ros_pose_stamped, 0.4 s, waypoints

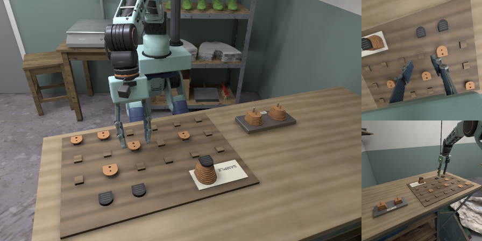R 677 -237 935, 19 1 -98, 0 -100 -1, 58. Base. Camera 1287 -323 1407, -78 29 -56, 33 94 2
pose: {position: {x: 0.6768, y: -0.2373, z: 0.9346}, orientation: {x: -0.995, y: -0.002, z: -0.096, w: 0.004}}
gripper: {position: 0.0581}
base: {forward: 0.0000, left: 0.0000, turn_left: 0.000}

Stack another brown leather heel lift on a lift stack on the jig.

pose: {position: {x: 0.6889, y: -0.3147, z: 0.9045}, orientation: {x: -0.994, y: -0.003, z: -0.109, w: 0.002}}
